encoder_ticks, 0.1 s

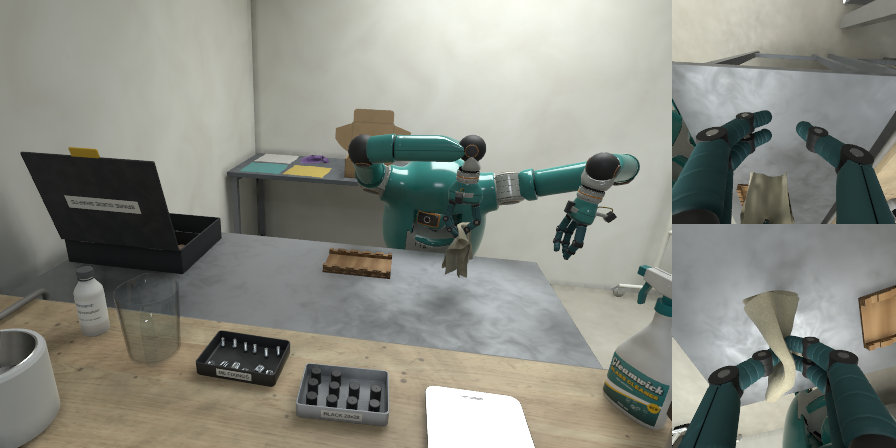R joints 143 39 -79 89 -62 94 8, 439 42 179, 0 0 -100, -27 -96 0, 0, tips 0 -8 144, 12 8 145, -12 9 145. L joints 144 96 -98 104 -59 92 38, 464 315 163, 0 -17 -98, 100 1 0, 26, tips 0 22 145, 12 -21 147, -12 -21 146. Torso joints 373. Base. Camera 1613 -125 621, -92 -15 -36, -17 98 3
3673,2495,1147,3063,1338,3123,2142,0,0,-8,144,12,8,145,-12,9,145,3684,3142,936,3226,1372,3098,2480,26,0,22,145,12,-21,147,-12,-21,146,373,0,0,2048

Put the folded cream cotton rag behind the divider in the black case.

3684,2538,1150,3095,1361,3132,2206,0,0,-2,141,12,4,143,-12,3,143,3685,3142,936,3226,1372,3098,2480,27,0,23,145,12,-21,147,-12,-21,146,373,0,0,2048
